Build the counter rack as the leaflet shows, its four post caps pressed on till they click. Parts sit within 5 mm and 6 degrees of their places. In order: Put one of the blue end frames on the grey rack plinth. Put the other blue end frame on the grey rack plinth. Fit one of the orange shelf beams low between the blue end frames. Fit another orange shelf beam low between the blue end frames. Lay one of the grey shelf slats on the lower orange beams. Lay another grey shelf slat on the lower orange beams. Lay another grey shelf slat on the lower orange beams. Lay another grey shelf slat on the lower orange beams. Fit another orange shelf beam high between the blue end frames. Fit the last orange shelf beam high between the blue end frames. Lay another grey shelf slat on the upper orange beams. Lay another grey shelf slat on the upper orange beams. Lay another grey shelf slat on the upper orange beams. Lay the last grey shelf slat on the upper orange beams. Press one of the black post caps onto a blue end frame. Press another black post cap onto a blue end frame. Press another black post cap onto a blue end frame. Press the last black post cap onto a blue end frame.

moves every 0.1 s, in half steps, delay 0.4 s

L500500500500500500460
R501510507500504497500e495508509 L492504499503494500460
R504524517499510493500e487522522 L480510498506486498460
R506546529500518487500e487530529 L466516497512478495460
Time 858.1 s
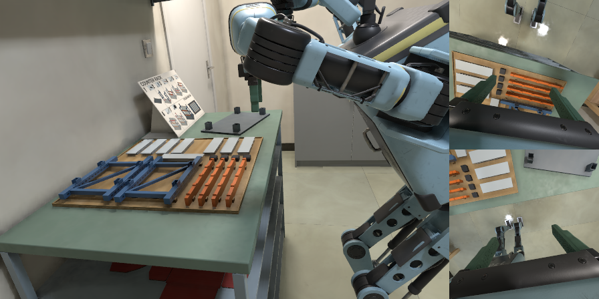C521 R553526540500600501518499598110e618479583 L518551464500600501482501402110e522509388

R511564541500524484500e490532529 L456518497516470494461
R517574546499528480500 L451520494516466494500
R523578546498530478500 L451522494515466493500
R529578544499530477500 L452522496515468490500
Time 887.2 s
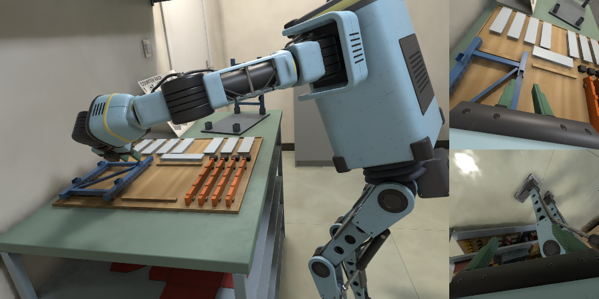C521 R649706553455584469523477405110e680588545 L415588469517570569598498479034e477531410

hold
hold
hold
hold
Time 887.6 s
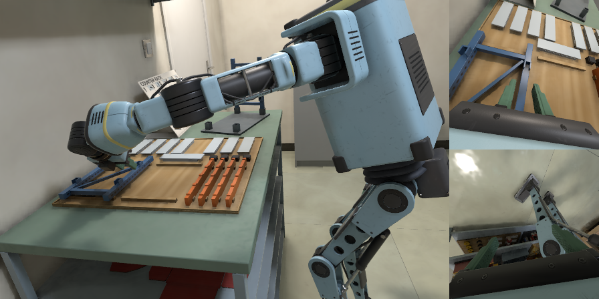C521 R649706553455584469523477405110e680588545 L413591468516571569598499478034e476533413

hold
L498500501
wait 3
L503508500
L506516501501500502500
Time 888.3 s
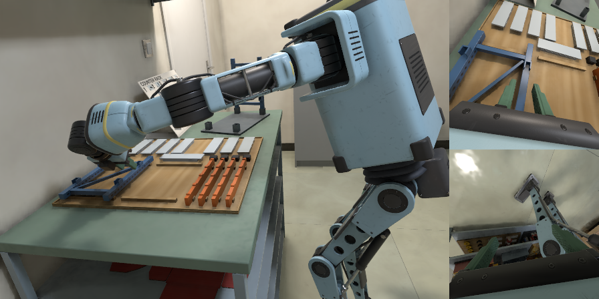C521 R649706553455584469523477405110e680588545 L413591468516571569598499478034e476533413

L503524500
L500528500
L501530502
L500528500
L500524500
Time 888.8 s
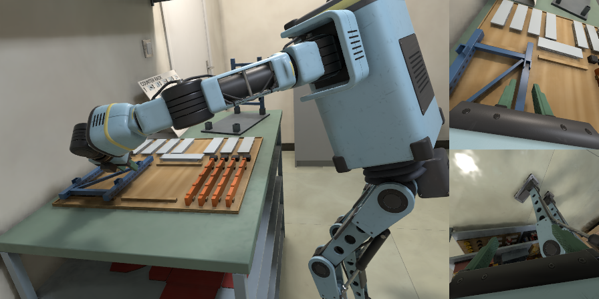C521 R649706553455584469523477405110e680588545 L414593468516571569598500478034e477533413

L500520500
L500510500
L500502500
hold
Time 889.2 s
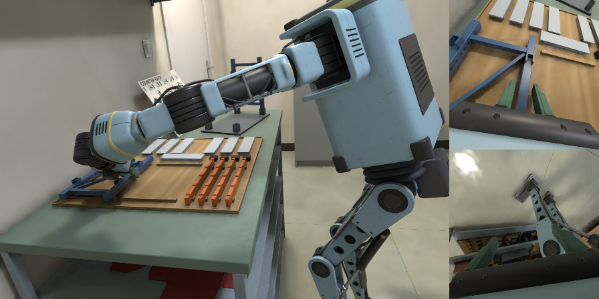C521 R649706553455584469523477405110e680588545 L414600469516570569598500478034e476537416

L500500500500500500466
hold
L500500500
hold
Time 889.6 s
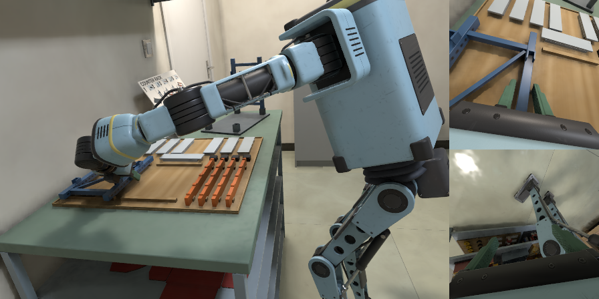C521 R649706553455584469523477405110e680588545 L414601469516570569598500478034e476538416

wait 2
L500476500
L501452502498500501500e499466474
L505436509495502512500
L516436516492506522500
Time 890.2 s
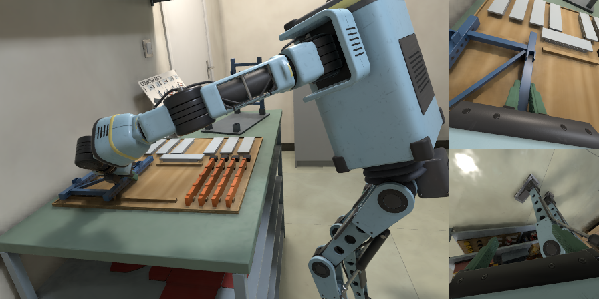C521 R649706553455584469523477405110e680588545 L414601469516570569598500478018e476538416

L526436525490508529500
L535444533487508532500
L541448539487510532500
L542448541486510530500
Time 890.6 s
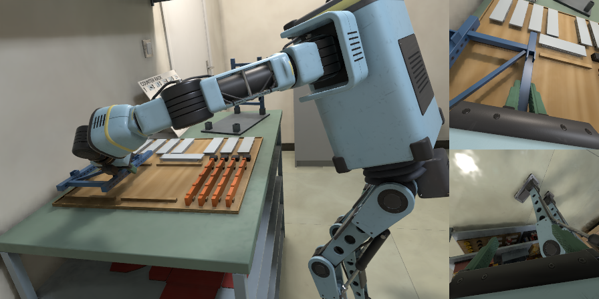C521 R649706553455584469523477405110e680588545 L414594469514573567597501478018e477532411

L543450542485510528500
L543452542485512528500
L543454542482512528500
L543454542481512527500
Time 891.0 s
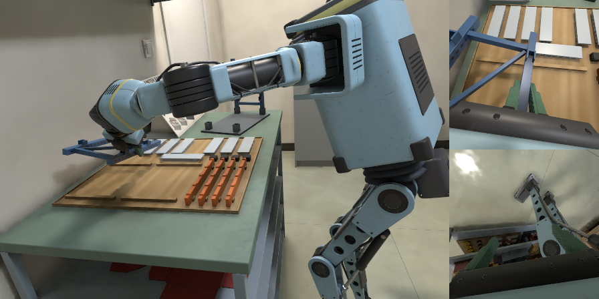C521 R649706553455584469523477405110e680588545 L422580477499582557593522470018e482522398

L543454542481512527500
L542454541482510525500e486470530
L534462534484508521500e486474533
L526470525487508516500
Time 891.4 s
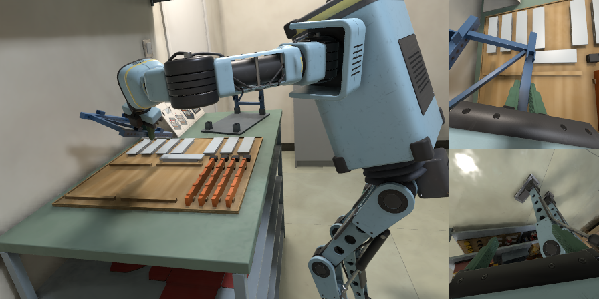C521 R649706553455584469523477405110e680588545 L431570487486588546584535459018e482518399

L515486511
hold
L500498500
L500498500501500502500
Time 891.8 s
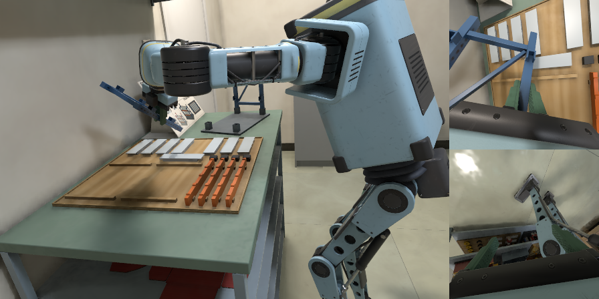C521 R649706553455584469523477405110e680588545 L439562495474590534574542448018e479513404

hold
B500498501
B501496503
L501496502 B501493505
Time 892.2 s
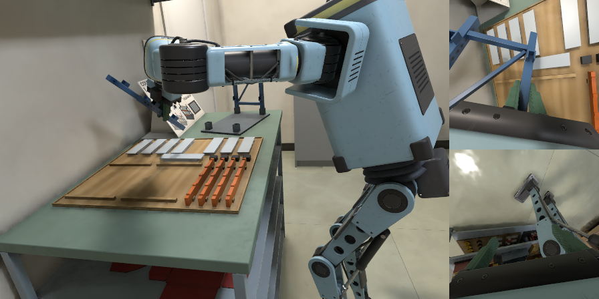C521 R649706553455584469523477405110e680588545 L441561496473590533573542446018e479513405

B501490508
L501496502500498503500 B501487510
B502485512
B502483513
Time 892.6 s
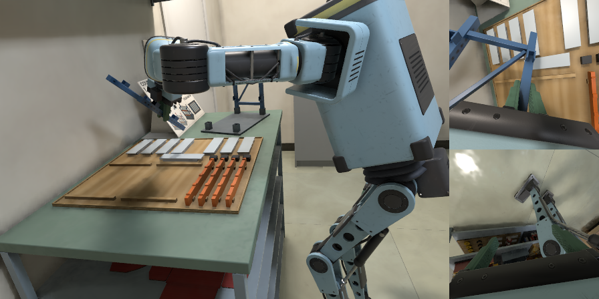C521 R649706554455584469523477405110e680588547 L441561496473590533573542446018e480513405

B503480515
B503477518
B503475520
B504473521
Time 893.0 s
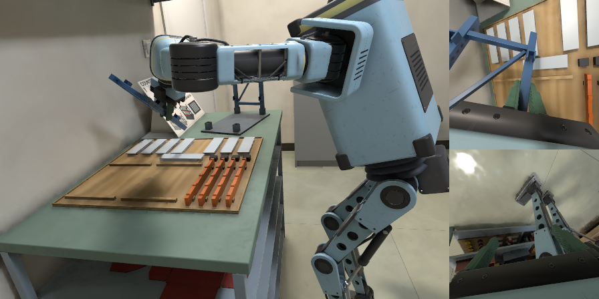C521 R650706561456584467526477406110e681588555 L444560496471590532575542449018e486513407

B504471522
B504470524
B504468526
B505466527
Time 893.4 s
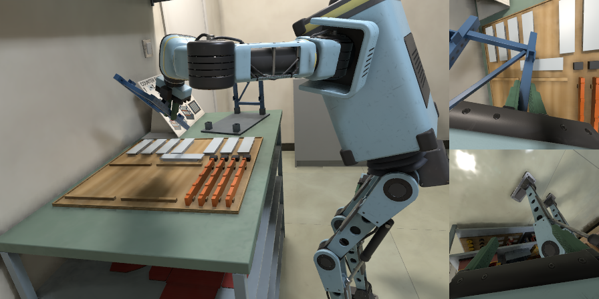C521 R651706572458584465531477408110e682588569 L448560496469590530578542453018e496513410

B505465527
B505464528
B505463529
L500498500 B506462530
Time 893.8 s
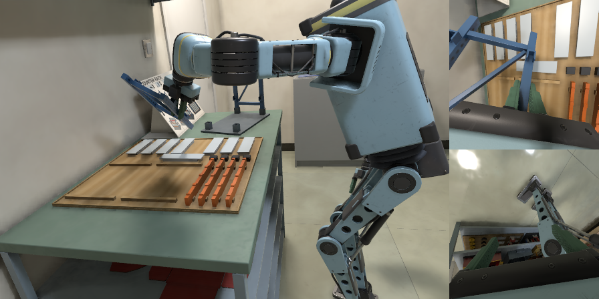C521 R651706585460584462537477410110e683588583 L454561496467590528581542458018e506513413

B506461531
B505460531
B505460531
B506460531
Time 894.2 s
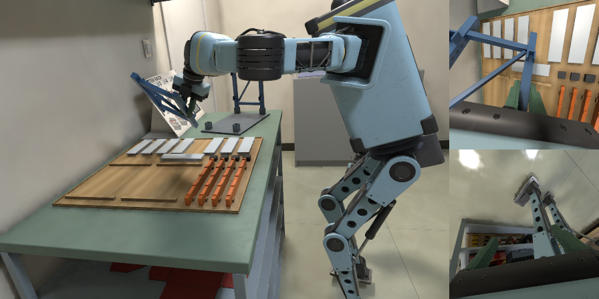C521 R649706605464584459546477414110e681588608 L462561497465590525584542466018e523513420

B506461531
B505462530
B505462530
B505462529
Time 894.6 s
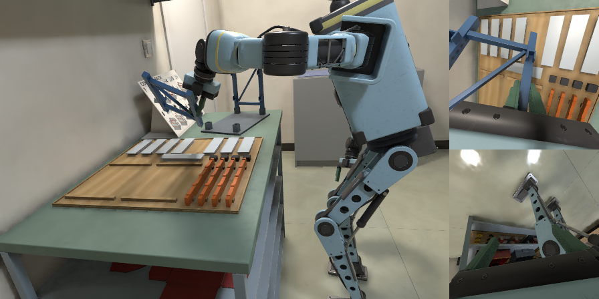C521 R646706625468584455554477419110e677588631 L470561499462590521587542475018e538513429

B505463529
B505465528
B505466527
B505468525
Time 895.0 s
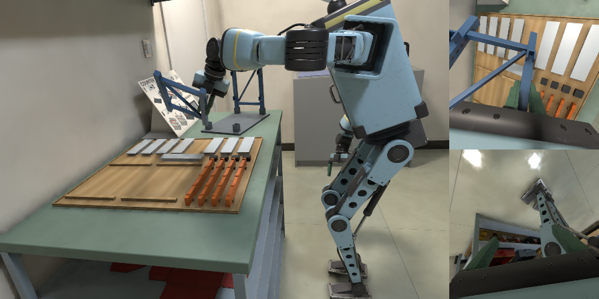C521 R641706643473584453561477424110e671588652 L477561502461590517589542483018e552513438

B504470524
B504471522
B504473521
B503475519
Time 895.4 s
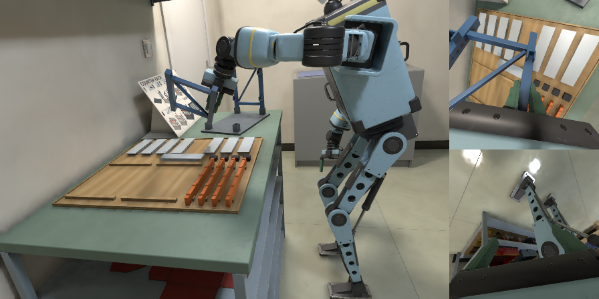C521 R634706659477584450567477430110e664588670 L483561505459590514590542490018e563513447

B503478518
B502480516
B502483514
B502485511
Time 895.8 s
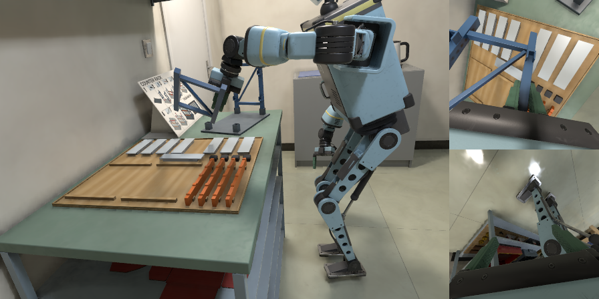C521 R629706672480584449572477434110e658588684 L488561508459590511591542496018e571513455

B502488509
B501490507
B501493506
B500496503
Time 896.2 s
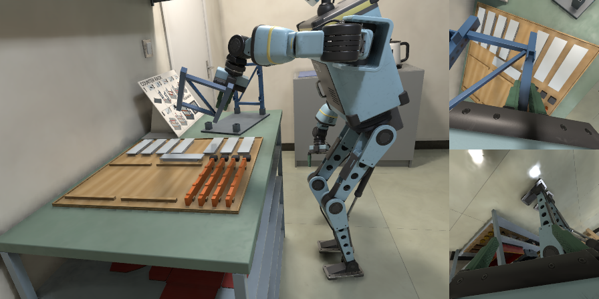C521 R625706679482584448574477437110e654588691 L491561509458590510591542500018e576513459

hold
hold
hold
hold
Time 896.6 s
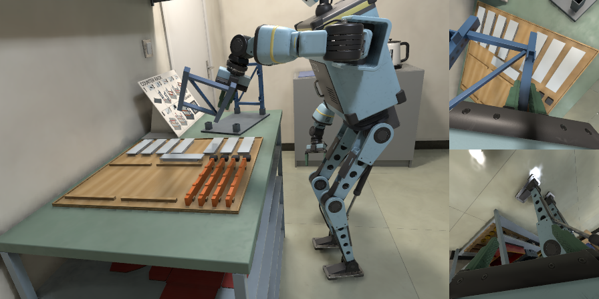C521 R622706684484584448576477439110e652588696 L492561511458590509591542502018e578513462

hold
L488492523490504503500
L476488549477508504500
L467484569469510503500
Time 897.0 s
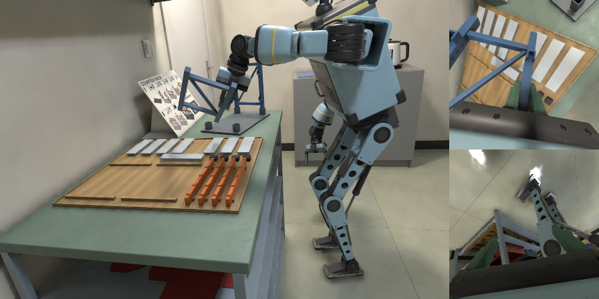C521 R622706684484584448576477439110e652588697 L493561511458590509591542502018e578513463

L465482579466512503500
L467478585464512501500
L475476586463512500500e419458594
L485476588463512500500
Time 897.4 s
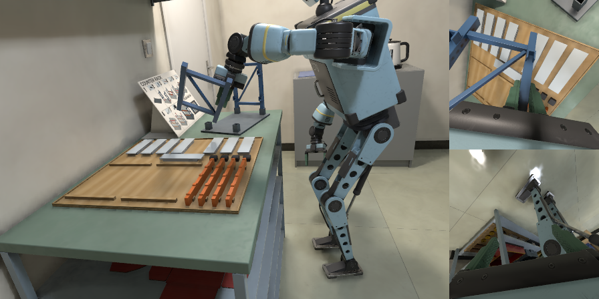C521 R622706684484584448576477439110e652588697 L488559520458591497590542492018e568510470

L495476588465512498500
L514476585465512495500
L531474581465512495500
L550476575465510493500e473464593
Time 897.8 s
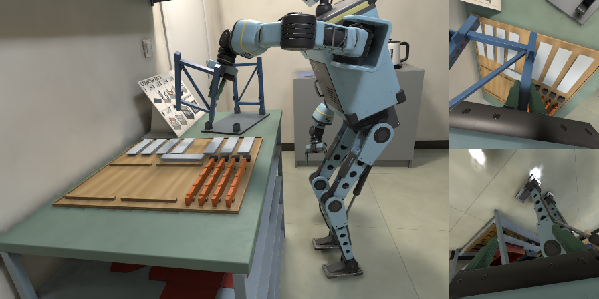C521 R622706684484584448576477439110e652588697 L482555538458588476590535473018e550502490

L562480568465510493500e486446595
L568488563465508490500e501432601
L566498557468506490500e507436609
L542526535478504492500e502474577
